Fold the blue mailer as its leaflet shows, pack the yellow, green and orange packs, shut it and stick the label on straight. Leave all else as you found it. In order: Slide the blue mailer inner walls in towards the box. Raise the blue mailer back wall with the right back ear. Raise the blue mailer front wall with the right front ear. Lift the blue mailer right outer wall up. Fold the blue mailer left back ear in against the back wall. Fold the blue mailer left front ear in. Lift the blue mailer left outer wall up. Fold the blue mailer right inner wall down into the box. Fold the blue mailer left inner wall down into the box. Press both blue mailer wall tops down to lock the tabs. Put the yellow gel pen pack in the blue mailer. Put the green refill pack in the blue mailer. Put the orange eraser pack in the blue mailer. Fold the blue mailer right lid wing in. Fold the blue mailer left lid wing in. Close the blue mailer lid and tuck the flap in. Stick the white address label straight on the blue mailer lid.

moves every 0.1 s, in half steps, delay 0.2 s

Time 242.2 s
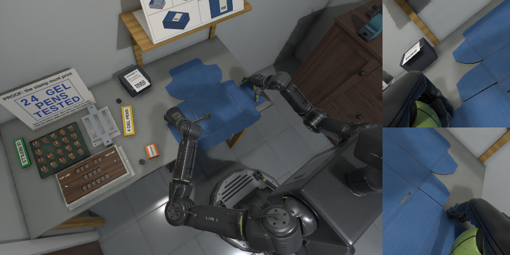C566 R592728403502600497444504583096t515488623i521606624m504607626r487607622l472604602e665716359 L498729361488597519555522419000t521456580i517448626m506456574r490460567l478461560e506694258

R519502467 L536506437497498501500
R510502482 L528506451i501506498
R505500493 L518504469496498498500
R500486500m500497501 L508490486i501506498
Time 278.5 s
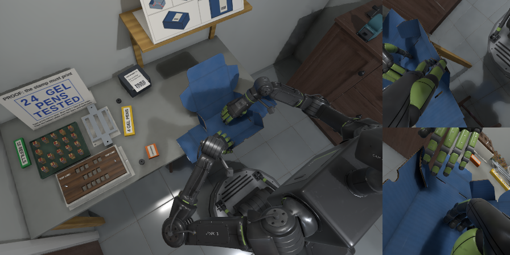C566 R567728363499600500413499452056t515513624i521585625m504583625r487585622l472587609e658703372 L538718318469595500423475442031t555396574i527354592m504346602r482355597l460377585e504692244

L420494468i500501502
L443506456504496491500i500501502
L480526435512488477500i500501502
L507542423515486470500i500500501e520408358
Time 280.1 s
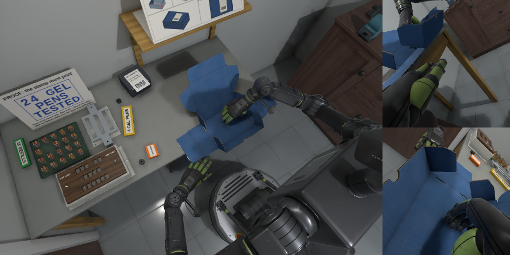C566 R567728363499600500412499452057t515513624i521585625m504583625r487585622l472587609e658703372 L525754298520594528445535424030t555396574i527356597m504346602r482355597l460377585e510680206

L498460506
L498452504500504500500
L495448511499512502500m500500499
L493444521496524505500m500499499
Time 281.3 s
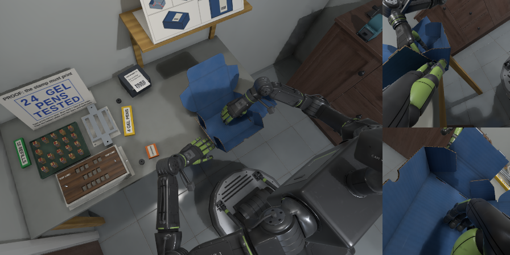C566 R567728363499600500413499452057t515513624i521585625m504583625r487585622l472587609e658703372 L520726312509599508424512436028t555396574i527356597m505351606r482355597l460377585e502679222

L447458472499492502500m499496495e496458470
L438452462499492502500m500498497
R504524506 L436452461497492501500m500498497
R500524515 L439454465497492501500m500498498
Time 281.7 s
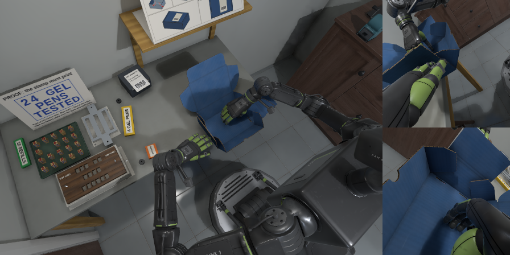C566 R567728363499600500413499452057t515512624i521585625m504583625r487585622l472587609e658703372 L515719311507600506425509434030t555396574i527356597m504345599r482355597l460377585e501676222

R495524522 L465472485498488495500m500500501
R493524527 L506502516501480483500m501503504
R493524525 L544516550502472470500m501504505
R498524519 L565512576504466460500
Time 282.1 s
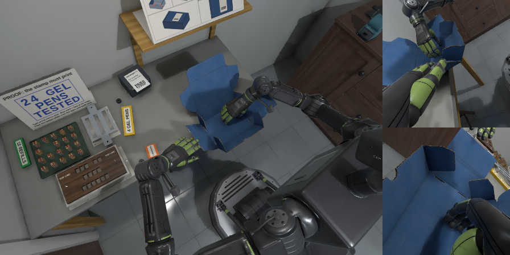C566 R566728364499600500413499451057t519512624i522585625m505583625r487585622l472587609e657703372 L504710304507600506430509429032t555396574i527356597m504343597r482355597l460377585e501669216

L574506591506462457500m500501501
L575502598506460457500
L574498600506458457500e504542537
L574494602507458455500e504540541
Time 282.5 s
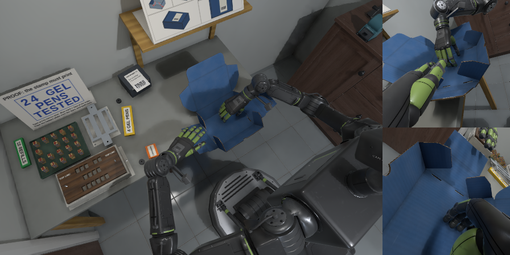C566 R564728367499600500413499451059t519511624i522586625m505583625r487585622l472587609e655702372 L517712318531594514455527415030t555396574i527356597m505347602r482355597l460377585e502676220

L565490596507462459500
L556492587507468464500
L538492564504476476500
L517496531503488488500
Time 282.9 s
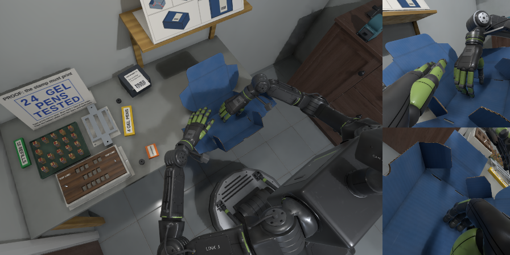C566 R564728367499600500413499451059t519511624i522586625m505583625r487585622l472587609e655702372 L533710339553580530492540409030t555396574i527356597m505347602r482355597l460377585e502685230

hold
hold
hold
hold
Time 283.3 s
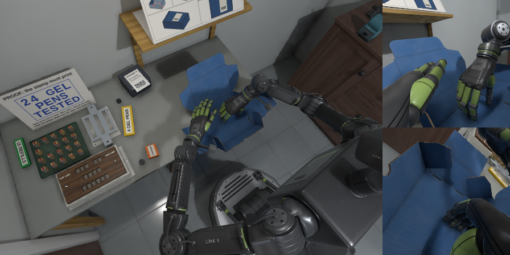C566 R564728367499600500413499451059t519511624i522586625m505583625r487585622l472587609e655702372 L538709348558572538507542409030t555396574i527356597m505347602r482355597l460377585e503688234

hold
L500502504
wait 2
L498500504
hold
L503504503
L517530507
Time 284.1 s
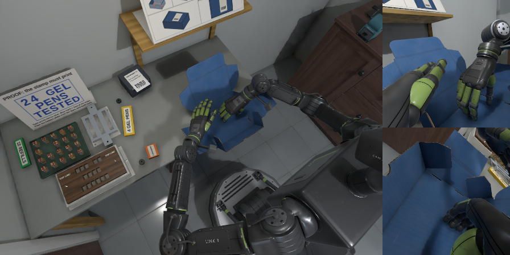C566 R564728367499600500413499451059t519511624i522586625m505583625r487585622l472587609e655702372 L538709348558572538506542410030t555396574i527356597m505347602r482355597l460377585e503688234

L528558510
L524562506
R507516505 L512550497498504499500
R512478498 L510534482498510499500
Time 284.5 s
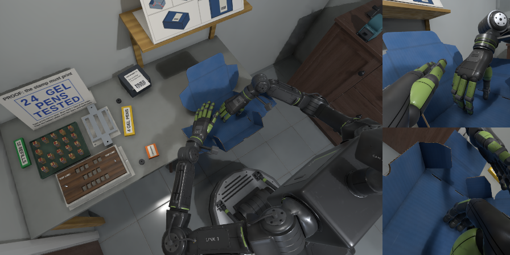C566 R564728367499600500413499451059t519511624i522586625m505583625r487585622l472587609e655702372 L541715348558572538506542410030t555396574i527356597m505347602r482355597l460377585e505692235

R517430490t497499500 L513520471500518500500l500501501
R517390481t499499500i500498500 L518516460501520503500l499501501
R519390471500502500500 L518518458499520502500l499504505
R524430449494504499500t500499500 L516516463497518501500l498504506
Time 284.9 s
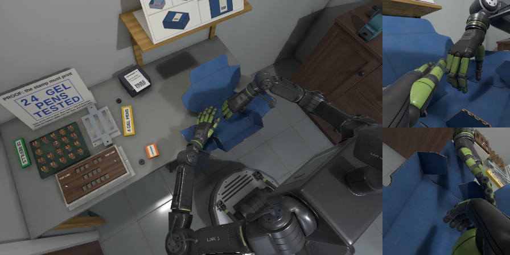C566 R566722366500600500412500452060t515511624i521586626m504585626r487585622l472587609e655700374 L543723346560572534500543410030t555396574i527356597m505347602r482355597l461375581e508696233

R530474426488508497500 L510512472497514501500l497505507
R536496402484510497500 L507510483l497505506
R540496389482512497500 Ll496504505
R542500383482512497500e508538471 Ll495503503
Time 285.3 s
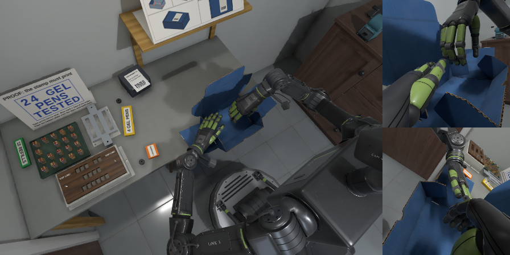C566 R571706355501600496411499455060t515510624i521584626m504585626r487585622l472587609e655697376 L546724338561574528487545412030t555396574i527356597m505347602r482355597l463374582e509697230

R539510384484508497500 Ll495504504
R531534398490504498500 Ll494505505
R522556418 L501508498l494505505
R511572455 Ll493505504
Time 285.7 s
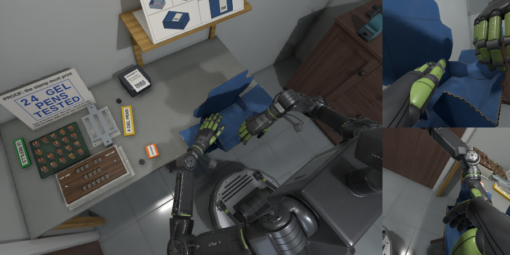C566 R581707327502599483407495462060t515510624i521584626m504585626r487585622l472587609e658704370 L547724337561574528486545412030t555396574i527356597m505347602r482355597l463376585e509697229

R503576488 Ll493504502
R494546513
R486510522 Ll493503501
R480490531 Ll493503500
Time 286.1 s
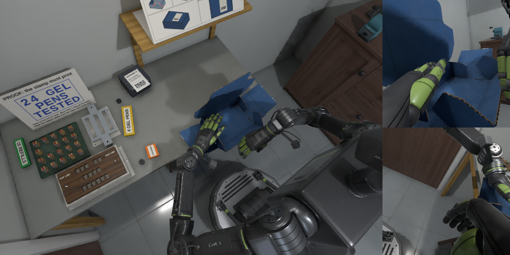C566 R583721319502598483407496463060t515510624i521584626m504585626r487585622l472587609e664712363 L547724337561574529486546412030t555396574i527356597m505347602r482355597l462378587e509697229

R479486534 L500514500493500497500l494503500
R479484532 L497522503500500511500l494502499e496496505
R482486527 L491532507505500524500l494501498e495494502
R489492515l498500500 L487536510509500530500l494501498
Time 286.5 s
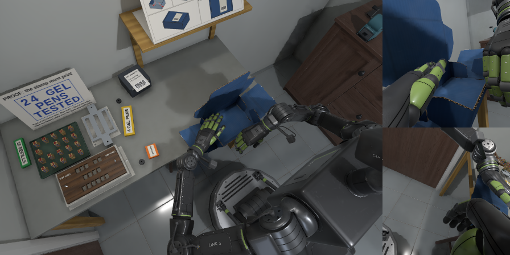C566 R579720325502598483407495463060t515510624i521584626m504585626r487585622l473587609e663711365 L547724337559575529485546413030t555396574i527356597m505347602r482355597l460378587e509697229

L487534510509500530500l494500497
L489528506506498522500l494500496
L492522503502498516500
L494516504503500512500l497499496
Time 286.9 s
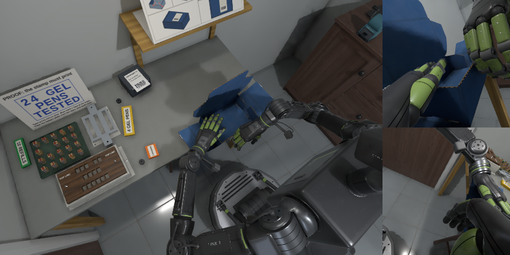C566 R577719328502598483407495463060t515510624i521584626m504585626r487585622l472587609e660709366 L543730339540583538473550418030t555396574i527356597m505347602r482355597l458376584e509696229

R505496498l501500500 L495514502503500512500l498500497
R529482489 Ll499501500
R554466482 Ll500502502
R569452497 Lt501501501l502502504
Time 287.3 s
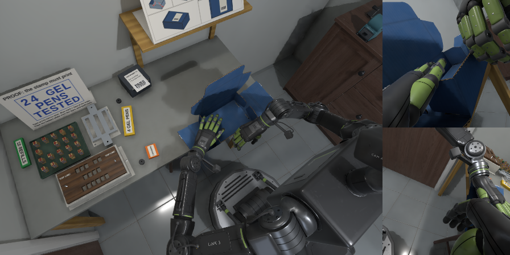C566 R577719328502598483407495463060t515510624i521584626m504585626r487585622l472587609e661709366 L541732340532585541469551419029t555395574i527356597m505347602r482355597l454374578e509696229

R573448518500500500500t500495500i500505500m500505500r500505500l500502500 Ll502502504
R568464540500500504500e578472512 Lt501501502l502502505
R563486556500500509500e602474496 Ll502503505
R567498571502500512500t500498500l500501500e629464484 Lt501501502l503503505
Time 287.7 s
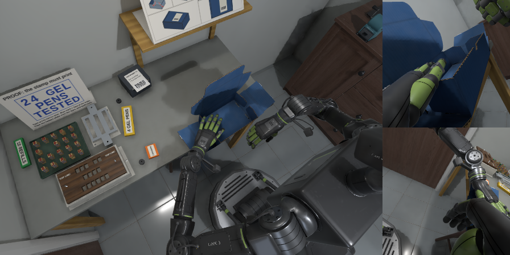C566 R592709328501599483407494463065t515507624i521587626m504587626r487588622l473589609e670705370 L541732340531585541469550419029t555395574i527356597m505347602r482355597l456375579e509696229

R574498580503500514500l500502500e643446473 Lt502502501l503503505
R577498584502500516500l500502499e642432459 Ll504503504
R577500584502500516500e627426453 Lt502501501l503503504
R575500583502500516500e603432449 L503510499t499500501l502503504
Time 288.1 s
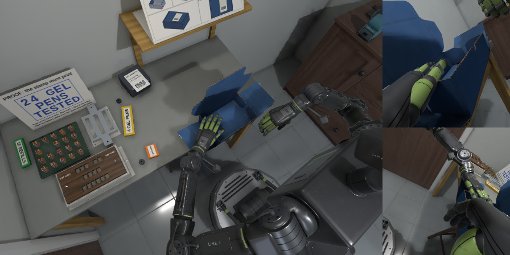C566 R607708344491598484408485463070t515504624i521589626m504589626r487590622l473590609e696697366 L541731340531586541469550419030t557397574i527356597m505347602r482355597l459376583e509696229

R572498581503500514500l499503499e573460447 Lt500500501l501503504
R571498583503500514500e545496446 Ll500504506
R573500584502500516500 Ll500503505
R569500576501500513500 Ll500502503
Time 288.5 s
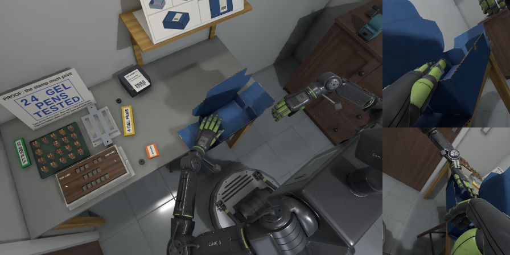C566 R622708362478597486410475464070t515504624i521589626m504589626r487590622l473589609e719684355 L541731341531586541469550419030t556396575i527356597m505347602r482355597l461378585e509696229

R558500562502500510500
R532502538502500505500 Ll499502502
R510502513 Lt501501500
hold
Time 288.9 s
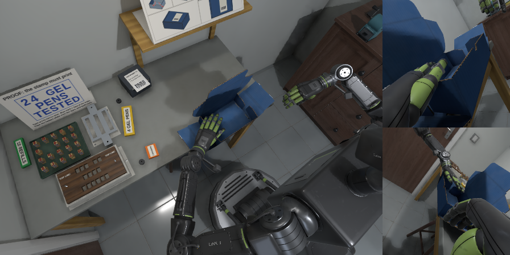C566 R636707377468594488413466464070t515504624i521589626m504589626r487590622l473589609e722689347 L541731341531585542469551420030t556396575i527356597m505347602r482355597l461378586e509696229

Lt500501500l499502501
hold
Lt503502501l499501500
R497500501 L502516496t505502501
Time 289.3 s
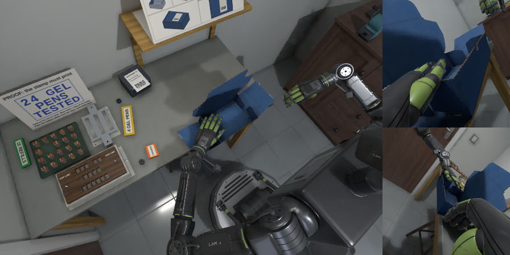C566 R636708378468594488413466464070t515504624i521589626m504589626r487590622l473589609e722689346 L541731341531585542469551420030t555396574i527356597m505347602r482355597l461378587e509696229

R495500502 Ll498501499
Ll498501499
Lt499500501l498501499
R497500501 Ll499501498
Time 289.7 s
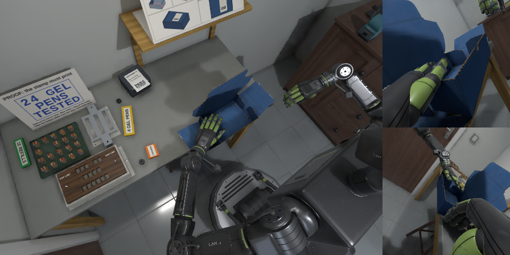C566 R636708378468594487413466464070t515504624i521589626m504589626r487590622l473589609e722689346 L541731341531585542469551420031t559397574i527356597m505347602r482355597l461378587e509696229

Lt498500501
Lt498499501l500502500
Ll500501499
Lt498500501
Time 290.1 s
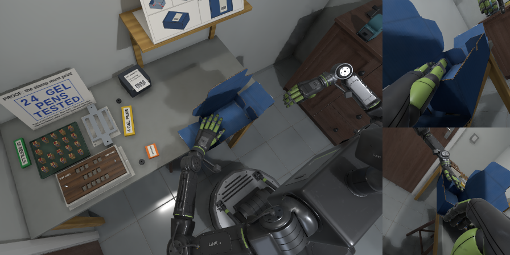C566 R636708378469594487413466464070t515504624i521589626m504589626r487590622l473589609e722689347 L541731341531586542469550419030t556396574i527356597m505347602r482355597l460378584e509696229

Lt500500501
Lt500501501l500500501
Lt501501501
Ll500500502
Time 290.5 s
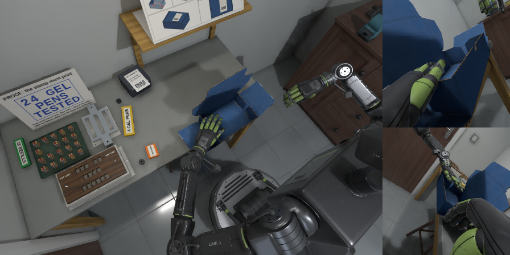C566 R636708378469594487413466464070t515504624i521589626m504589626r487590622l473589609e722689347 L541732340531586541469550419029t555396574i527356597m505347602r482355597l460378583e509696229

hold
hold
Ll500502503
Lt502501500
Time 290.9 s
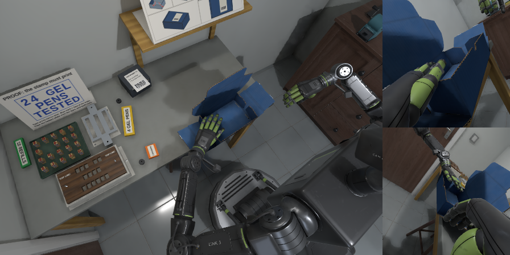C566 R636708378469594487413466464070t515504624i521589626m504589626r487590622l473589609e722689347 L541731341531586541469550419029t554395575i527356597m505347602r482355597l460376582e509696229

R493502510499502502500
R481510538498504504500 Lt503501500l500502503
R468520563498506506500 Ll500502504
R456526577497508507500
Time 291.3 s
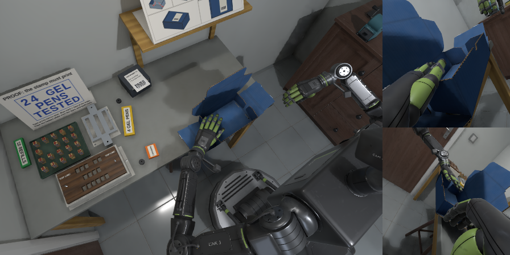C566 R635708379468594487413466464070t515504624i521589626m504589626r487590622l473589609e721690347 L541731341531586541469550419029t554396574i527356597m505347602r482355597l460376583e509696229

R449526578497508507500 Lt501501501l500504505
R447524571499508508500 Lt502502501l500505505
R450518550499508506500 Ll500505505
R453508512 Lt501502502l499503503
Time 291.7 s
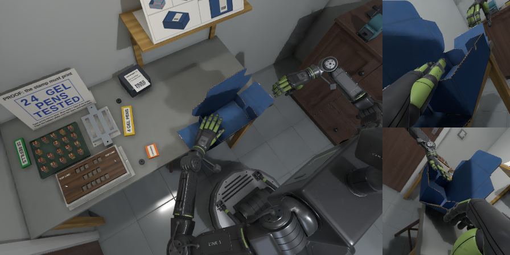C566 R627713393463592486413461469070t515504624i521589626m504589626r487590622l473589609e713691357 L541731341531586541469550419029t556396574i527356597m505347602r482355597l460376584e509696229

R456494485500500504500 Ll499501501
R458478475498496510500
R458470475496490514500 Lt501501501
R456470476494484515500
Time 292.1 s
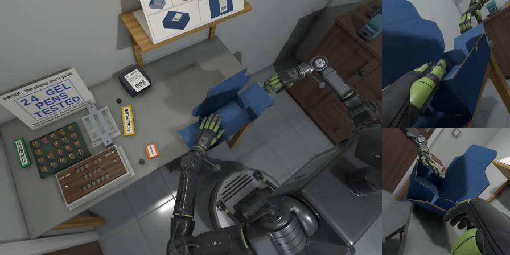C566 R616715397459590486415456472070t515504624i521589626m504589626r487590622l473589609e705695361 L541731341531586541469550419030t556397575i527356597m505347602r482355597l460378586e509696229

R452474475494480513500 Ll500501501
R447482471498480506500
R444488469500480500500
R441490470500480500500 Ll500501501
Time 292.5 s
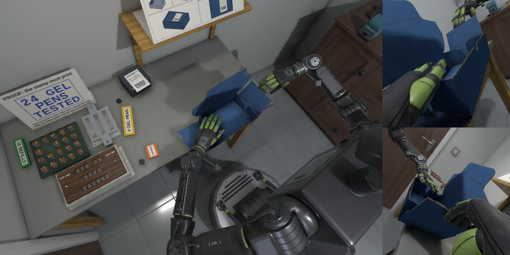C566 R606708392452585478423447464071t515504624i521589626m504590625r487590622l473589609e698699364 L541731341531586541469550419030t556397575i527356597m505347602r482355597l460378586e509696229

R441492470500480500500
R443498466500482500500
R445502465501488498500m500500499
R450508465 L501510498t502500500l499501502
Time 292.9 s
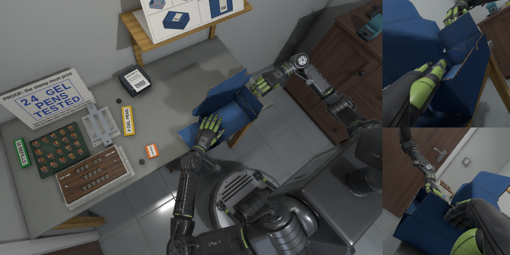C566 R594707385456585471429447453070t515504624i521589626m504589626r487590622l473589609e686701369 L541731341531586541469550419030t556397575i527356597m505347602r482355597l461377585e509696229

R453514467501500498500e476508500 L500510500
R458518471503500497500m500500501 L499508502
R465526476508500492500t500502500i500501500m500499501r500498500l499500500 Lt501501501l499504504
R470536478511500485500t500507500i500497500m500498500 L500508500t500501501l499504505
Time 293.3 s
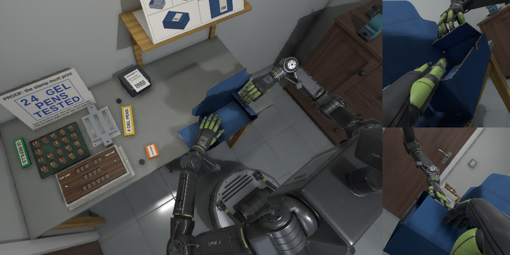C566 R583709378458586470430449450069t515504624i521586626m504589625r487590622l473589609e678703370 L541731341531586541469550419030t557396574i527356597m505347602r482355597l460376584e509696229

R477538483513500480500t501514500i499491500m500498500r500493500l500495500 Ll499503503
R486532492515498480500t501525498i499486499m500493500l500496500 Ll499502502
R493524497515498480500t502532494i499481498m500489499l500498499 Lt500500501l499503502
R493522497515496480500t501520496i500488498m500493499r500495500l499498498 Ll498501500
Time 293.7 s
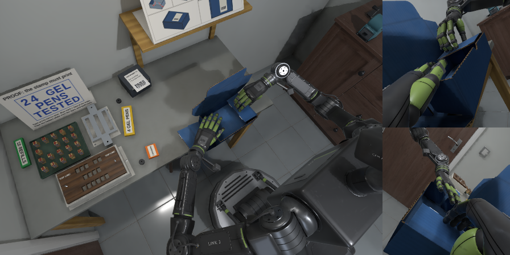C566 R578716374469592477426461446057t515513625i521582626m504586625r487585622l473584611e673703370 L541731341531585542469551420030t556396574i527356597m505347602r482355597l461377586e509696229

R493518497511496485500t500509499i500490499m500493500r500489500l499493498
R496510498506498492500t499493501i501498500m500499501
Rt499492502i500500501 Lt501500500l500500501
Rt499493501i500502501 Ll501500501
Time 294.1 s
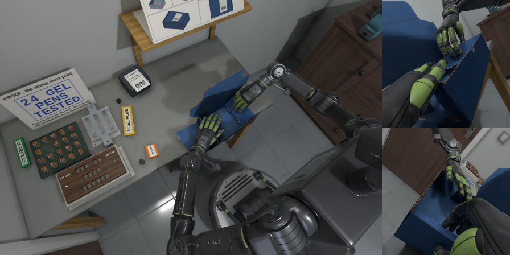C566 R578720374480597485423475441033t516526623i521572625m504576625r487575622l473576610e670701373 L541731341531586541469550419030t557397575i527356597m505347602r482355597l459378585e509696229

Rt500494500i500504500m500501500r500505500l500506500 Lt499500500
R502502501t500492500i500510500m500506500r500510500l500511500
Rt500493500i500510500l500509500 Lt499500500
Ri500508500
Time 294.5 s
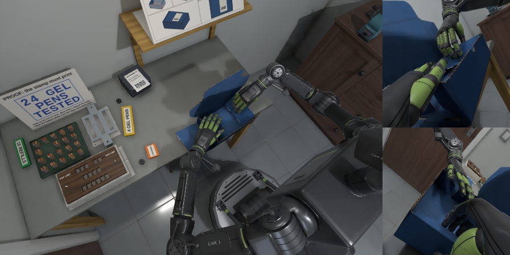C566 R577720374481597486423476441044t515518624i521576625m504577625r487575622l473578609e669701373 L541731341531585542469550419030t556396574i527356597m505347602r482355597l460376584e509696229

Ri500502500 Lt499500500
Ri500498500
R497502497i500497500 Lt499500501
R491504492i500497500 Ll500502502
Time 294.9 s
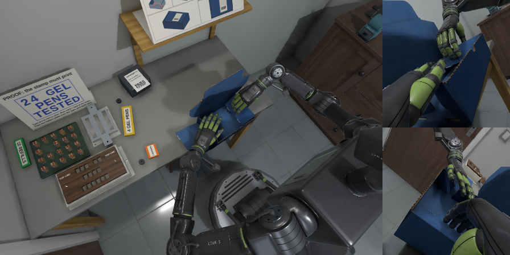C566 R577720374481597485423476441057t515512624i521585625m504583625r487582622l473584609e669701373 L541731341531586541469550419029t554396574i527356597m505347602r482355597l460376584e509696229

R490508493504498495500t500505500i500499500m500501500r500495500l500496500
R494512498509496489500i500501500 Lt501500500
R499516502513494484500t500505500i500501500r500495500l500496500 Ll500502502
R503518503514494482500t500504500r500501500l500496500 Lt502501500
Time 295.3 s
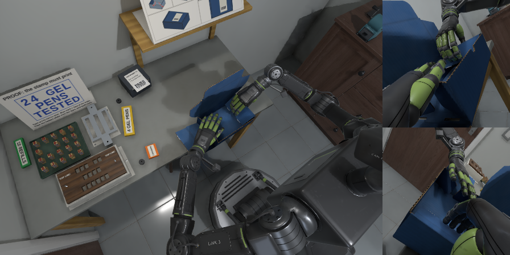C566 R576722373484598487423479440054t515514624i521583625m504583625r487579622l473582609e668701373 L541731341531585541469550419029t554396575i527356597m505347602r482355597l460377585e509696229

R502516505513494484500t500504500r500501500l500496500
R499508506511496485500l500496500
R499500508510498487500t500503500l499496500
R499498508509498489500t500503500l499496500 Lt500500501
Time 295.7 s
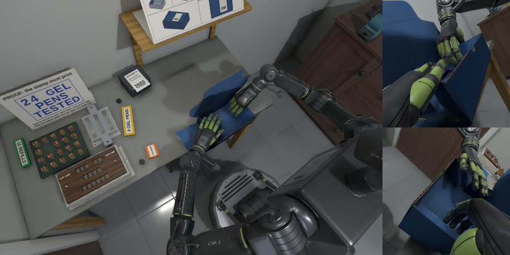C566 R576725374496600497425495435050t515519624i521584625m504584625r487579622l473577609e664699375 L541731341531585541469550419030t555396574i527356597m505347602r482355597l460378585e509696229

R499498506507498494500t500503500l500496500
R502498505499498502500t500501500i500498500l500507500
R507498505495498507500t500504499i500495500m500498500r500499500
R508500506494498508500t500505499m500497500 Lt500501500
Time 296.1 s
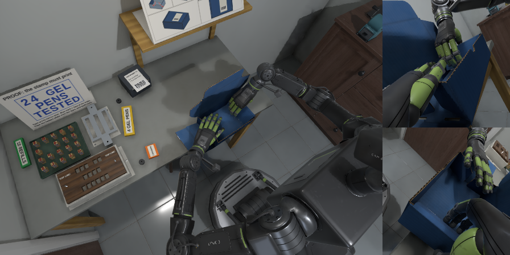C566 R576725376502600502425503433048t515522624i521585625m504584625r487579622l472572609e660696377 L541731341531585541469550419030t556396574i527356597m505347602r482355597l460378585e509696229

R509500504492498508500i500495500l500501500
R507498503492498508500t500503500i500495500 Lt500501500l500501502
R507498503492498508500i500495500m500498500r500499500l500499500 Lt502501500
R507498503492498508500i500495500m500498500l500499500 Lt504501500
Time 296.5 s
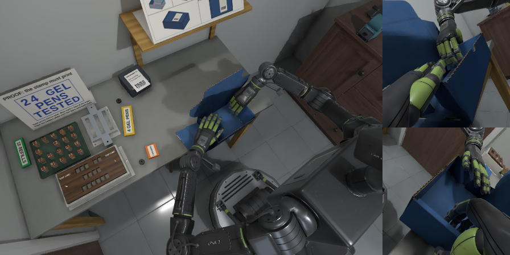C566 R577725377496600496427495432041t515527623i521583625m504582625r487579622l472580609e662697376 L541731341531586541469550419030t554396574i527356597m505347602r482355597l460378585e509696229

R507498503495498507500t500502500i500495500m500497500r500499500l500498500
Ri500495500r500499500 Ll500503503
Ri500495500l500498500 Lt498500501
Rt500502500i500495500m500498500r500499500 Lt497499501
